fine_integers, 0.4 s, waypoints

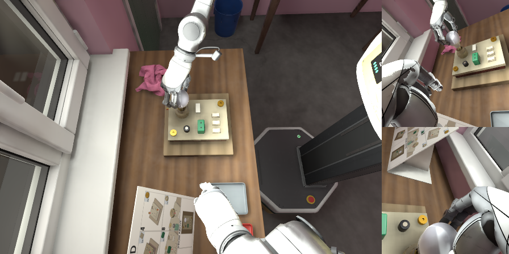R 635 -95 189, 0 0 -100, 59 80 0, 52, tips 13 16 134, 26 84 135, 7 83 135, -11 47 60. L 533 269 288, 0 0 -100, -50 86 0, 74, tips 9 10 133, 16 -112 134, 6 -47 80, -11 -43 71. Base. Camera 578 290 871, 2 -37 -93, -100 0 -3
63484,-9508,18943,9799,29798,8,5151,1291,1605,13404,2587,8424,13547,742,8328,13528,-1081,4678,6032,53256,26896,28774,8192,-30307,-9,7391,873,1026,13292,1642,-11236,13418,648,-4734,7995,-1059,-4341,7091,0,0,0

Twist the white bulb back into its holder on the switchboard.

63478,-9445,17843,9790,29804,9,3653,1291,3506,13104,2461,7422,13376,686,7448,13321,-1079,4609,6066,53257,26895,28774,8192,-30305,1,7396,884,981,13328,1613,-11235,13421,626,-4675,7987,-1063,-4382,7064,2,-4,-3
